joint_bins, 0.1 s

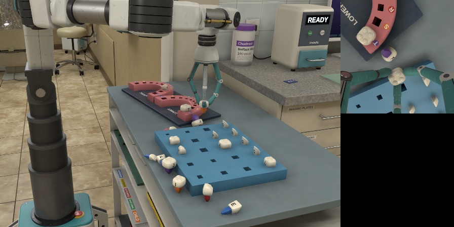R joints 95 54 -99 92 -90 84 -87, 544 -254 105, 1 -1 -100, 58 -81 1, 24, tips 0 -19 199, 16 10 199, -15 9 199. Torso joints 361. Base. Camera 66 -1328 527, 29 88 -37, 95 -31 2

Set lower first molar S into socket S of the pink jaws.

127 118 129 127 128 128 113 13 128 128 128 128 128 128 128 128 128 129 128 128 128
